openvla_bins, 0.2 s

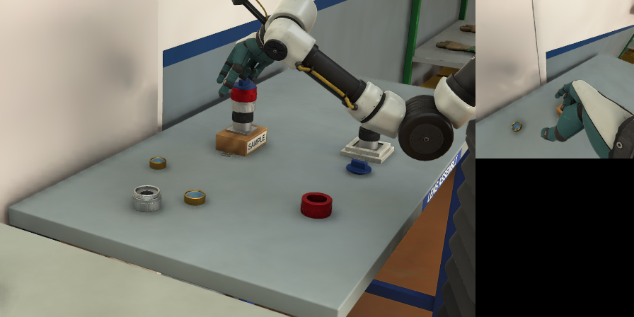R -30 -149 1494, -57 78 27, -7 -37 93, 49, tips 15 4 124, 15 92 125, 6 44 75, -10 40 66, -21 39 60. Base. Camera 575, 4 -93 -36

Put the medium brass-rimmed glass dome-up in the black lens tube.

109 156 132 126 119 142 97 128 133 128 128 122 128 128 128 128 128 128 128 128 128 128 128 128 128
